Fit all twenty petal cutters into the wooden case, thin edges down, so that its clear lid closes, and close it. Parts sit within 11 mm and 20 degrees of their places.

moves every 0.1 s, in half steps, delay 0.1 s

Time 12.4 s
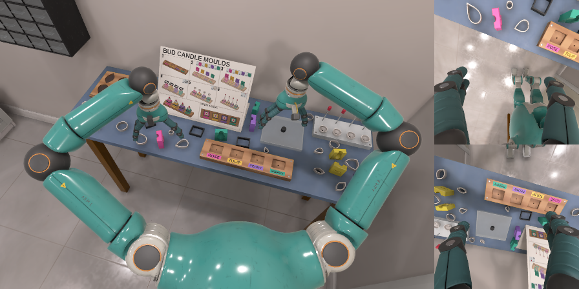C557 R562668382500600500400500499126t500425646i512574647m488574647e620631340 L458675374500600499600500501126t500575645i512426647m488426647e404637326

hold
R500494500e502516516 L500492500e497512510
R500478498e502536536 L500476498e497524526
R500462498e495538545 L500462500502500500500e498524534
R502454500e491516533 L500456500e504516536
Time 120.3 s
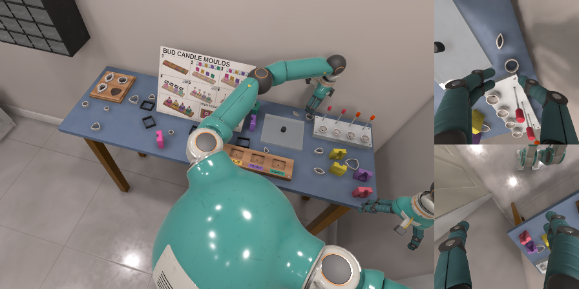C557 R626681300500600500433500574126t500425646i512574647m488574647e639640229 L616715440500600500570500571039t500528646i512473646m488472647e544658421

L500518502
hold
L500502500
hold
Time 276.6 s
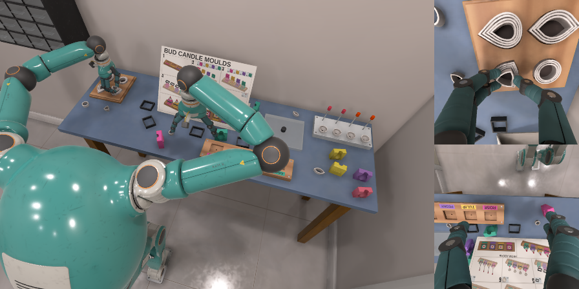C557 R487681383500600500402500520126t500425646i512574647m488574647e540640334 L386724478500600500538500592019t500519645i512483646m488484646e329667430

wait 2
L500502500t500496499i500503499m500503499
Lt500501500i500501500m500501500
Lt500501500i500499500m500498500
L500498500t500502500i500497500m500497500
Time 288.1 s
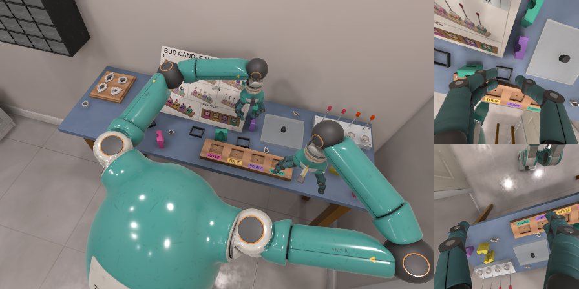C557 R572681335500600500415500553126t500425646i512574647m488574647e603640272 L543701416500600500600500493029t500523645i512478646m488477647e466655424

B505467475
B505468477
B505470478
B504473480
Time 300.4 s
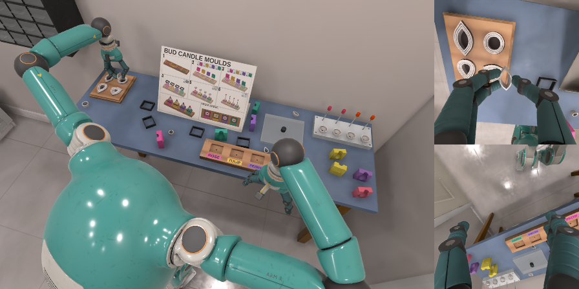C557 R544681323500600500424500565126t500425646i512574647m488574647e566640254 L392707485501600500597499478015t500516646i512483646m488484647e355644419

L413526575500516502500
L434540559502510502500
L456554541502506502500
L476554523
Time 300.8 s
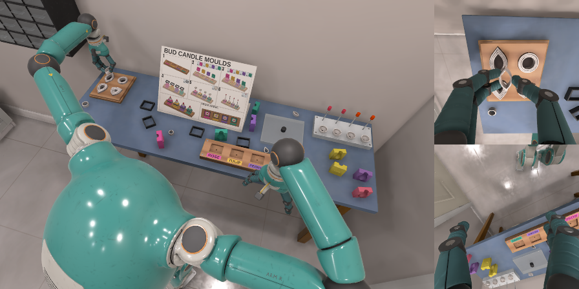C557 R544681323500600500424500565126t500425646i512574647m488574647e566640254 L375713499501600499595499468015t500516646i512483646m488484647e360650425

L491544511
L498528504
L500514502
L502506500
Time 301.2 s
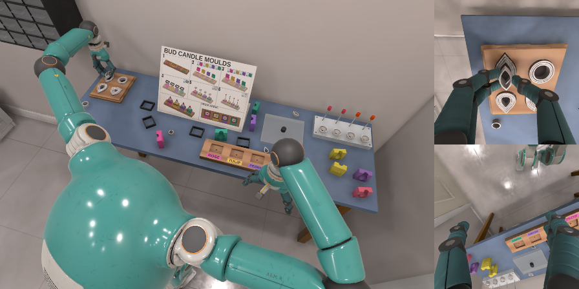C557 R544681323500600500424500565126t500425646i512574647m488574647e566640254 L373721501500600500595500468015t500516646i512483646m488484647e362654428

hold
hold
hold
L500504502500506500500
L500506504500508500500
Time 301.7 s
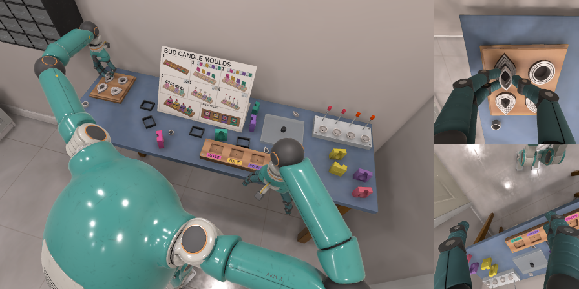C557 R544681323500600500424500565126t500425646i512574647m488574647e566640254 L373722501500600500595500467015t500516646i512483646m488484647e362654428

L500508502500508500500
L500506500
L500504500500502500500
hold
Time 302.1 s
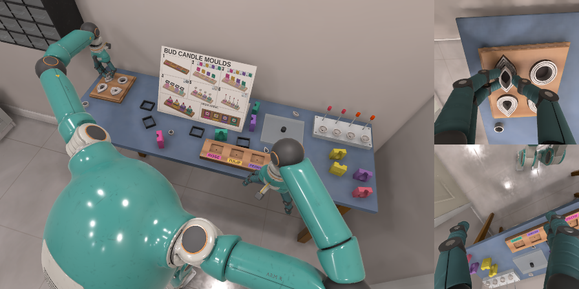C557 R544681323500600500424500565126t500425646i512574647m488574647e566640254 L373723502500600500593500463015t500516646i512483646m488484647e362655428

L500502500
hold
hold
hold
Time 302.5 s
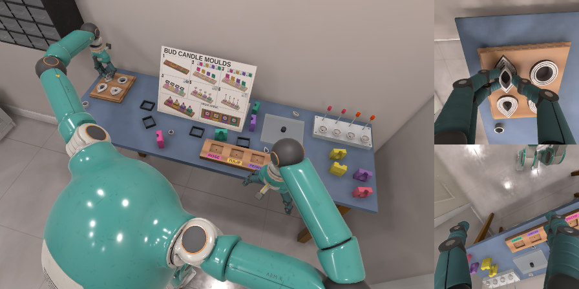C557 R544681323500600500424500565126t500425646i512574647m488574647e566640254 L373724502500600500593500462015t500516646i512483646m488484647e362655428

Lt500496498i500502499m500505498
L500502500t500499500i500501500m500501500
Lt500502500i500499500m500498500
L500500500t500502500i500497500m500497500
L500496502t500503500i500496500m500495500
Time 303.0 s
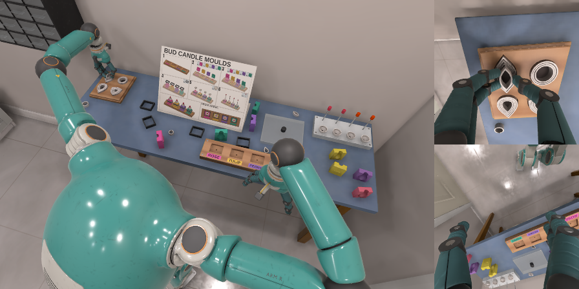C557 R544681323500600500424500565126t500425646i512574647m488574647e566640254 L373724502500600500593500462017t500518646i512482646m488484647e362655428

L500492500t500509499i500492500m500491500
L498480496t500513499i500488500m500487500
L495470490i500491500m500490500
L487476471500496500500t500506500
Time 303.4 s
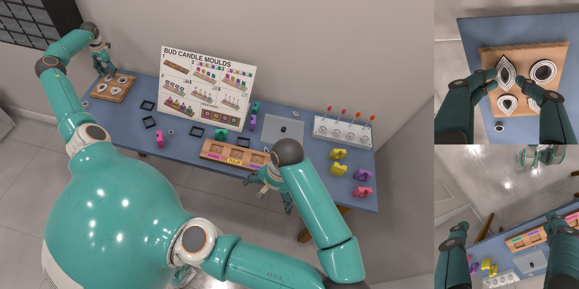C557 R544681323500600500424500565126t500425646i512574647m488574647e566640254 L373722501500600500593500462033t500526645i512475646m488475647e362654428

L477488450500492500500
L464496423500482500500
L456498406500472498500
L453500398500468498500
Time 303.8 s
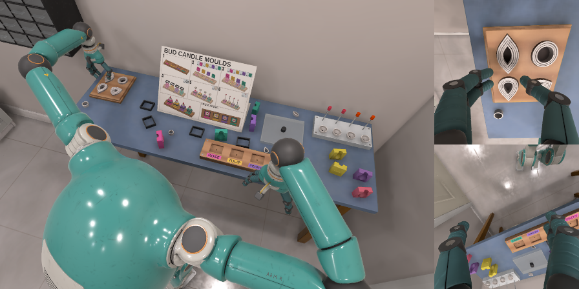C557 R544681323500600500424500565126t500425646i512574647m488574647e566640254 L368718491500600500595500469045t500532645i512470646m488470647e355645419

L455502400498468498500e470440421
L459502412498472500500
L464504425498478500500
L471508439498484500500
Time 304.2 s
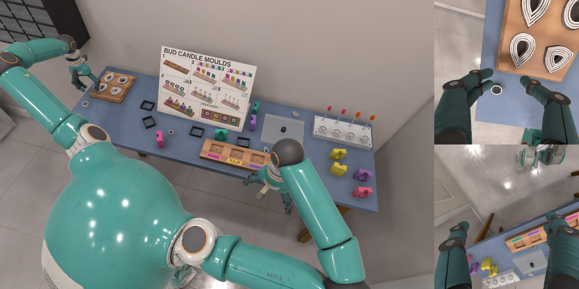C557 R544681323500600500424500565126t500425646i512574647m488574647e566640254 L358718470500600501600500491045t500532645i512469646m488469647e348631402

L479512454500490498500
L487518473
L495520488
L500516498498500500500
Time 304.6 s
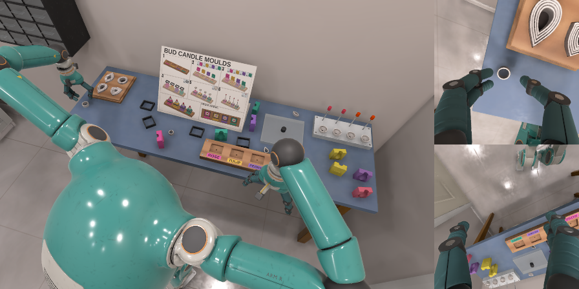C557 R544681323500600500424500565126t500425646i512574647m488574647e566640254 L354721460501600501600499500045t500532645i512469646m488469647e347626394

L500508500
hold
L500500500
hold
hold
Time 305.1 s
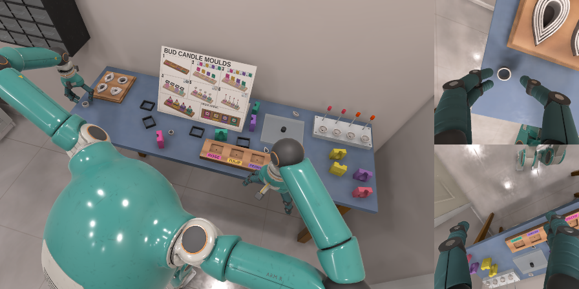C557 R544681323500600500424500565126t500425646i512574647m488574647e566640254 L353723460501600500600499500045t500532645i512469646m488469647e347627395

L498512498t500495500i500504500m500505500
L498522496
L498526496t500495500i500505500m500505500
L498524498t500495500i500504500m500505500
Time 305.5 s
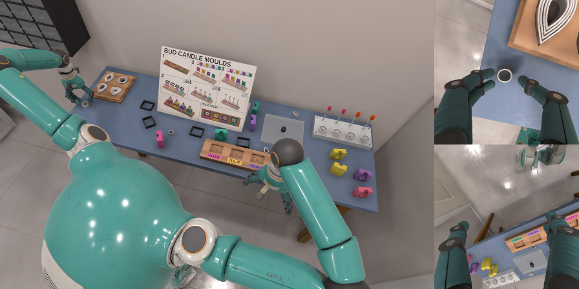C557 R544681323500600500424500565126t500425646i512574647m488574647e566640254 L353726459501600500600499500038t500528645i512472646m488473647e347627396

L498518500t500495500i500504500m500505500
L500510500t500495500i500504500m500505500
L500504500t500495500i500504500m500505500
Lt500495500i500504500m500505500
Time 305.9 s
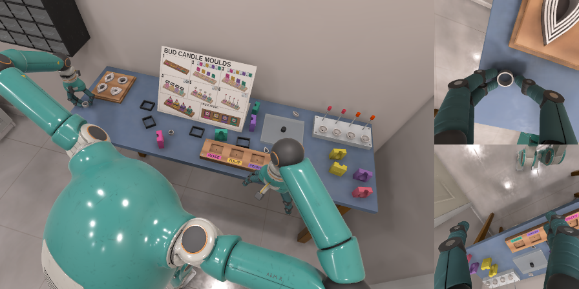C557 R544681323500600500424500565126t500425646i512574647m488574647e566640254 L353729459501600500600499500027t500522645i512477646m488479647e347628398

Lt500495500i500504500m500505500
Lt500501500i500504500m500500499
Lt500499499i500501500m500502499
Lt500495498i500502499m500504498
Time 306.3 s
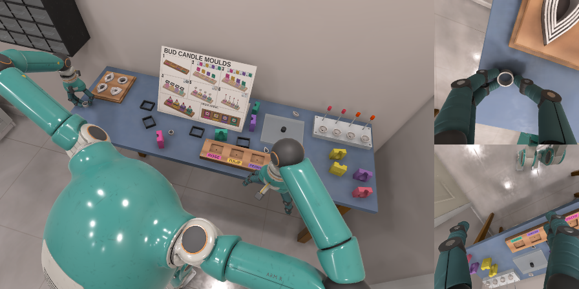C557 R544681323500600500424500565126t500425646i512574647m488574647e566640254 L353729459501600500600499500023t500521646i512480647m488481647e347628398

Lt500491497i500503499m500506499
Lt500493498m500505499
L500498500
L500482500i500504499
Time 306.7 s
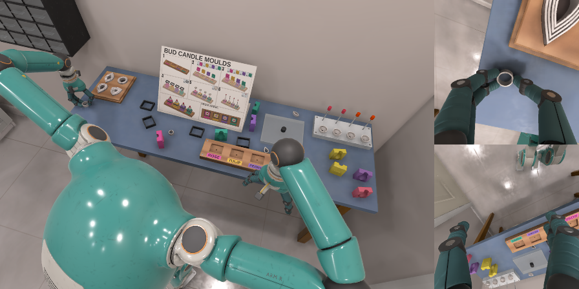C557 R544681323500600500424500565126t500425646i512574647m488574647e566640254 L353729459501600500600499500021t500519645i512480646m488481647e347628398

L502466502m500506499
L511456511
L520454520t500494498m500506498
L538466538500498500500
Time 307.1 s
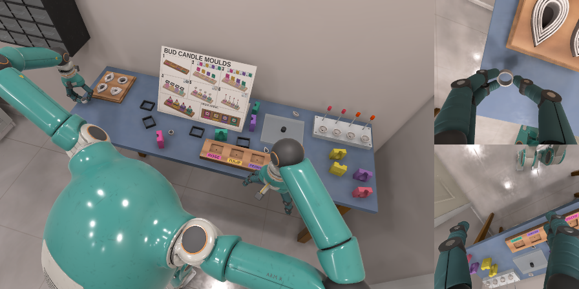C557 R544681323500600500424500565126t500425646i512574647m488574647e566640254 L355722461501600500600499500021t500519645i512480646m488481647e347627396

L556480556500496500500i500505498e508524541
L572492573500494500500t500493498e512540561
L583494582500494500500e520552574
L583498582500494500500
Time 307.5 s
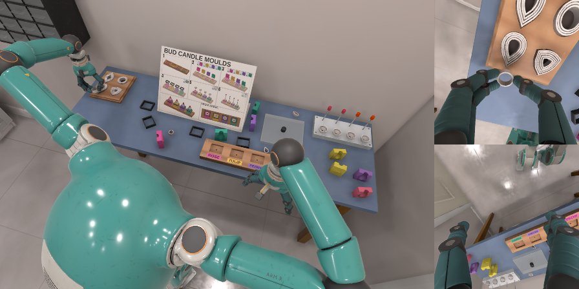C557 R544681323500600500424500565126t500425646i512574647m488574647e566640254 L367718474501600500600499503021t500519645i512480646m488482647e349631404

L581500580500494500500
L570502569500494500500
L563502560502496500500t500492497i500506498m500506498
L549506547t500493498i500505499m500505499
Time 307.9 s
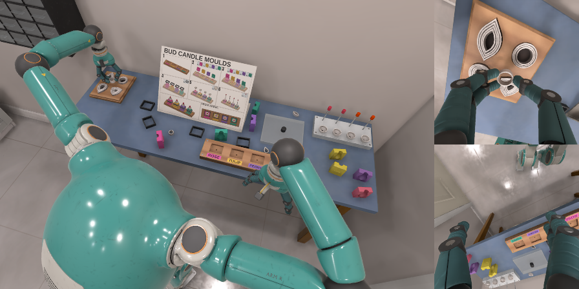C557 R544681323500600500424500565126t500425646i512574647m488574647e566640254 L384718490501600499600499508020t500519645i512480646m488482646e356644420

L536510536502498500500t500495499i500504499m500504499
L520516522
L509518509
L502514504
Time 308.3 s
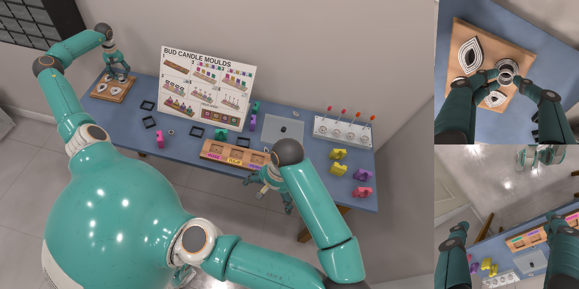C557 R544681323500600500424500565126t500425646i512574647m488574647e566640254 L390721496501600500600499509021t500519646i512480646m488482647e361653427

L500508502
hold
L500502498
hold
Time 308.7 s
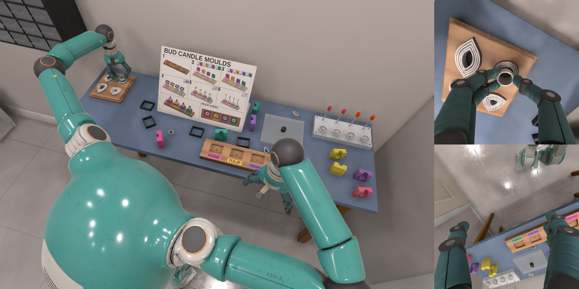C557 R544681323500600500424500565126t500425646i512574647m488574647e566640254 L390722497501600500600499509021t500519646i512480646m488482647e362654428

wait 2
L500502502
L500504502
L500506500
L500506500
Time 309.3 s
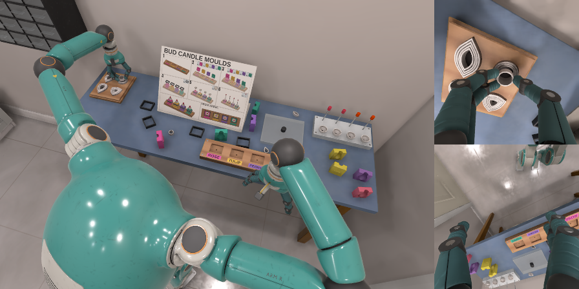C557 R544681323500600500424500565126t500425646i512574647m488574647e566640254 L390723497501600501600499509021t500519646i512480646m488482647e362654428

hold
L500502500
hold
hold
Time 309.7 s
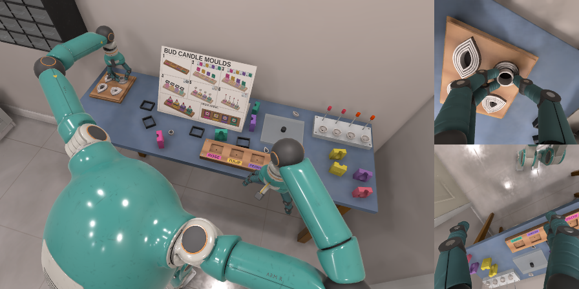C557 R544681323500600500424500565126t500425646i512574647m488574647e566640254 L390724497501600500600499509021t500519646i512480646m488482647e362654428

hold
Lt500497499i500502499m500502499
L500502500t500501500i500501500m500501500
Lt500502500i500498500m500498500
L500498500t500503500i500497500m500497500
L500496500t500503500i500496500m500495500
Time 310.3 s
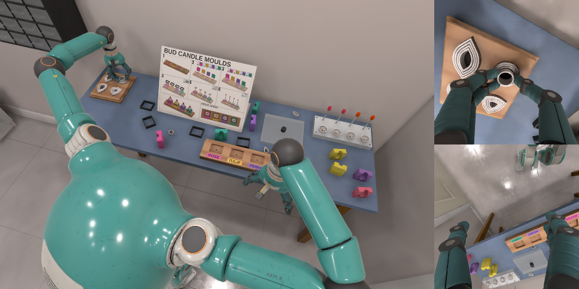C557 R544681323500600500424500565126t500425646i512574647m488574647e566640254 L390724496501600501600499509024t500521646i512479646m488481647e362654428

L500492500t500507500i500493500m500493500
L504478496i500496500
L512468485
L532474462500502502500
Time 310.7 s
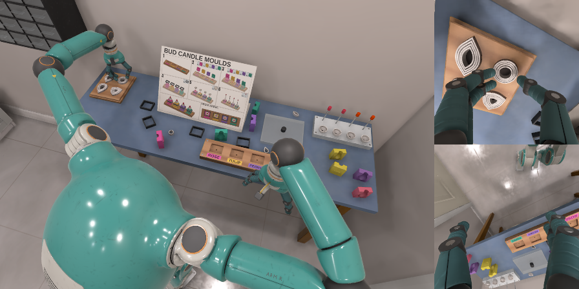C557 R544681323500600500424500565126t500425646i512574647m488574647e566640254 L391720496501600501600499509036t500527646i512473646m488474647e361653427

L550488438498504502500
L567496414498508500500
L578498399500512498500
L581500391500514500500
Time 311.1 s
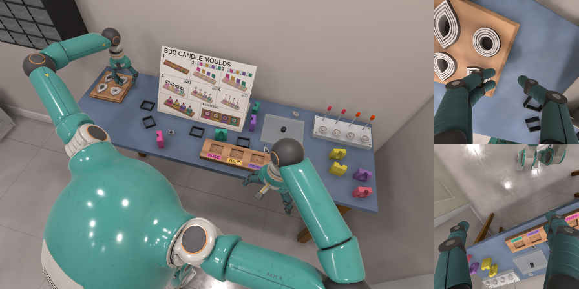C557 R544681323500600500424500565126t500425646i512574647m488574647e566640254 L403718481500600500600500504037t500528646i512473646m488473647e358648423

L579500387498514500500
L576500385498516500500
L572500386500516498500
L577502387500516498500
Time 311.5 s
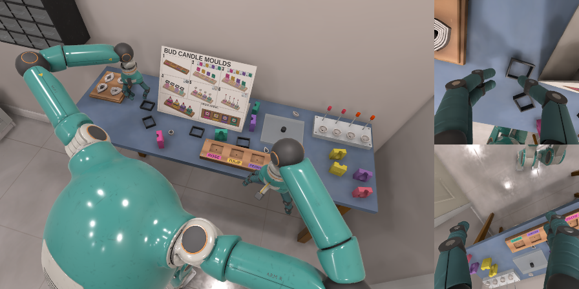C557 R544681323500600500424500565126t500425646i512574647m488574647e566640254 L420718457500600501600500493037t500528646i512473646m488473647e356643420

L583500391498516498500
L592502398498516500500e548554555
L593502408498516500500
L592500418500514500500
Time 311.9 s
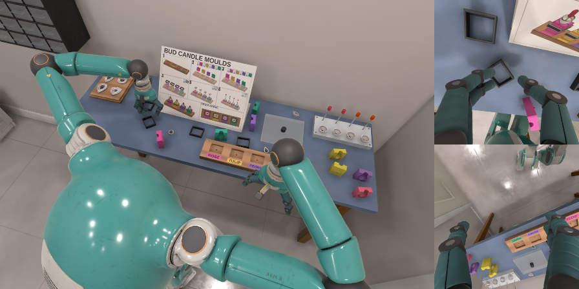C557 R544681323500600500424500565126t500425646i512574647m488574647e566640254 L438718434500600501598500481037t500528646i512473646m488473647e362650427

L583504427500510500500
L570510442
L554516456498504498500
L532520475
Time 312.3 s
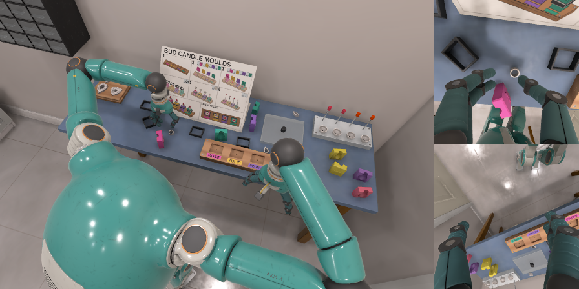C557 R544681323500600500424500565126t500425646i512574647m488574647e566640254 L455719419500600501597500475037t500528646i512473646m488473647e381663439

L513522489
L504518498
L500510500500500500500
hold
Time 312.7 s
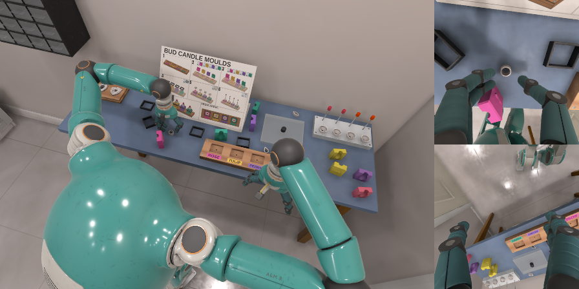C557 R544681323500600500424500565126t500425646i512574647m488574647e566640254 L458723417501600500597499474038t500528646i512473646m488473647e387668441

hold
L500500500
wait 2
L502512502t500494500i500504500m500505500
L504522504
L502526504t500494500i500504500m500505500
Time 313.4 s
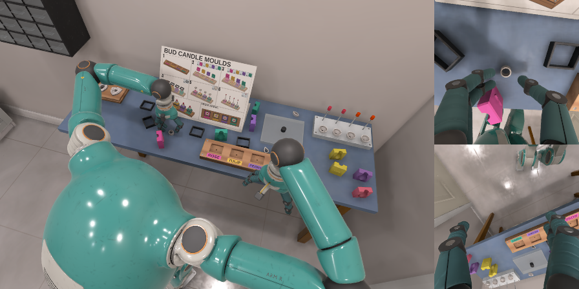C557 R544681323500600500424500565126t500425646i512574647m488574647e566640254 L458724417501600500597499474036t500527646i512474646m488474647e387668441

L502522502t500494500i500504500m500505500
L502516502t500494500i500504500m500505500
L502510502t500494500i500504500m500505500
L500506500t500494500i500504500m500505500
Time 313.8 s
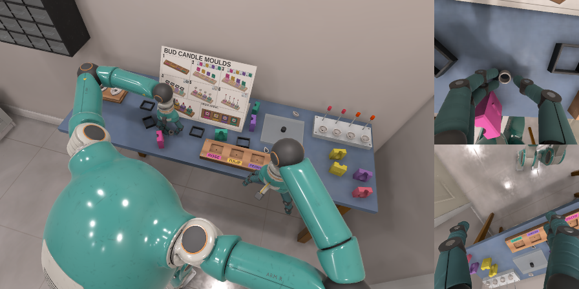C557 R544681323500600500424500565126t500425646i512574647m488574647e566640254 L459729417501600500596499474022t500519646i512479646m488480647e387671441

Lt500494500i500504500m500505500
Lt500499500i500504501m500505500
Lt500497499i500501500m500502499
Lt500494497i500503499m500504498
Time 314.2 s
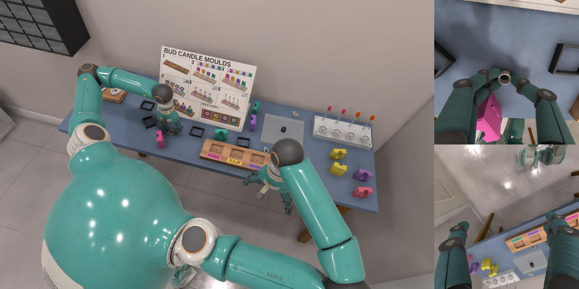C557 R544681323500600500424500565126t500425646i512574647m488574647e566640254 L459730417501600500597499474015t500515646i512482647m488484647e387671441

Lm500503498
Lt500493498i500504499m500505499
hold
L500498500
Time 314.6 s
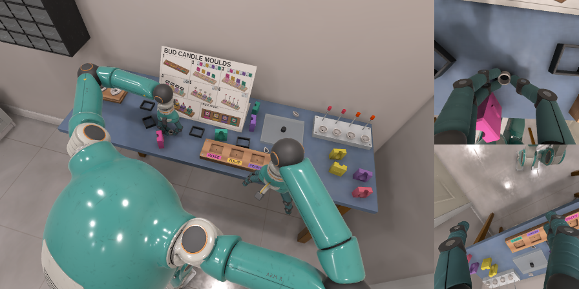C557 R544681323500600500424500565126t500425646i512574647m488574647e566640254 L459730417501600500597499474013t500514646i512482647m488484647e387671441

L498482502
L496462504
L488452515
L475452529
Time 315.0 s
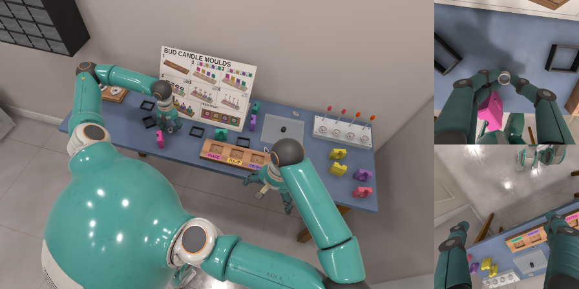C557 R544681323500600500424500565126t500425646i512574647m488574647e566640254 L458724418501600500597499474013t500514646i512482647m488484647e387669441

L453464553
L435480573
L423492589
L420496595
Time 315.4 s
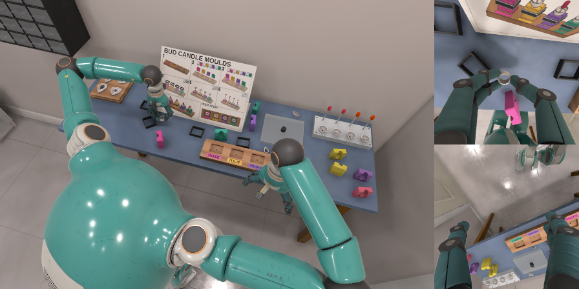C557 R544681323500600500424500565126t500425646i512574647m488574647e566640254 L447718431501600500597499474013t500514646i512482647m488484647e374661436

L418498597
L416500599500496500500
L416500597500490500500
L414500600500486500500
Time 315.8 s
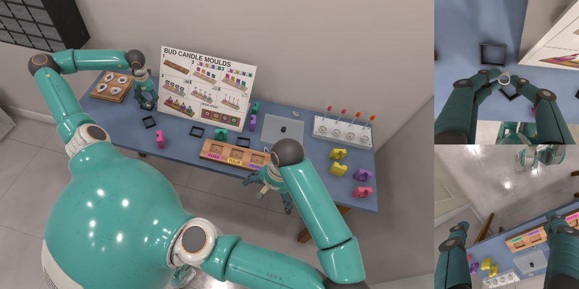C557 R544681323500600500424500565126t500425646i512574647m488574647e566640254 L429718452501600499597499476013t500514646i512482647m488484647e361650426

L416500599502482500500
L416500597502480502500
L418500597500480502500
L421502593500480500500
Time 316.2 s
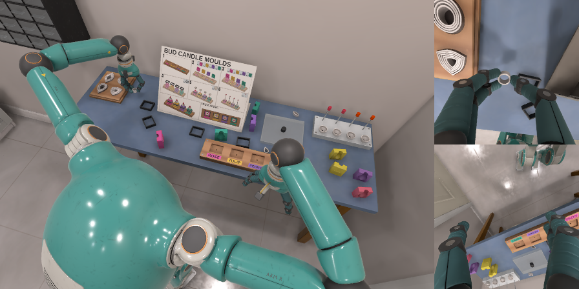C557 R544681323500600500424500565126t500425646i512574647m488574647e566640254 L410718473501600500599499490013t500514646i512482647m488484647e357646422

L427502586500482500500
L436502575502486502500
L448506562502490502500
L459510551
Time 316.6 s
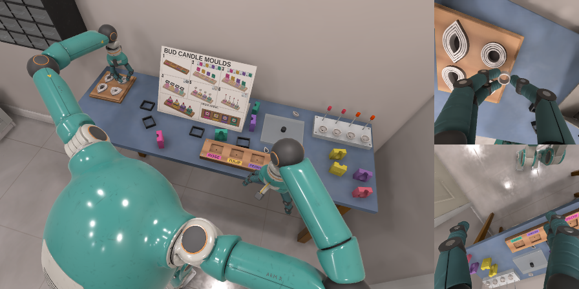C557 R544681323500600500424500565126t500425646i512574647m488574647e566640254 L395718491501600500600499502013t500514646i512482647m488484647e359650425

L477516529500498500500e511514511
L491520511t500495498i500505498m500506498e506500503
L498514504e502502502
L500508502
